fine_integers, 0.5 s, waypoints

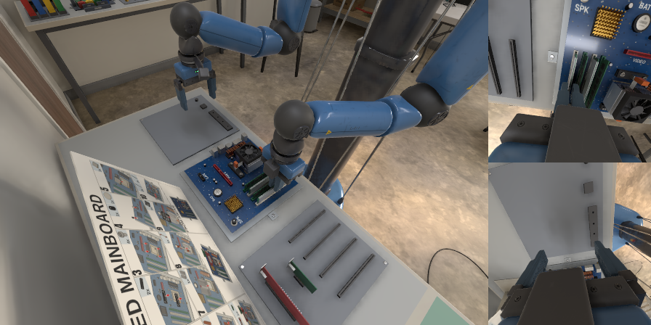R 411 -279 126, 0 0 -100, -100 0 0, 94. L 397 82 59, 0 0 -100, 0 -100 0, 8. Base. Camera 675 271 556, -40 -47 -78, -78 62 3
41098,-27878,12622,-22151,22220,-37,9363,39660,8164,5867,31395,35,42,845,0,0,0

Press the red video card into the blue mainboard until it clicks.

41091,-27879,12613,-22150,22219,-41,9363,41475,10402,11099,31299,-2186,72,1345,17,-11,-3
